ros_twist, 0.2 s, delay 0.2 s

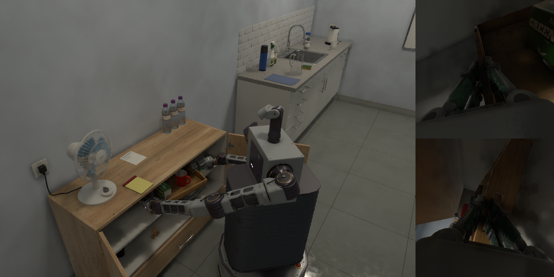R 395 -495 626, 98 19 -10, -9 -5 -99, 13. L 754 -208 610, 45 -76 -47, -86 -51 1, 11. Camera 597 1274 1940, -15 -85 -51, -99 17 0

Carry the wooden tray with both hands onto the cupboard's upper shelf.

right_twist: {linear: {x: 0.189, y: -0.093, z: 0.001}, angular: {x: 0.01, y: 0.01, z: 0.41}}
right_gripper: {position: 0.000}
left_twist: {linear: {x: 0.051, y: 0.043, z: -0.004}, angular: {x: 0.01, y: 0.01, z: 0.43}}
left_gripper: {position: 0.000}
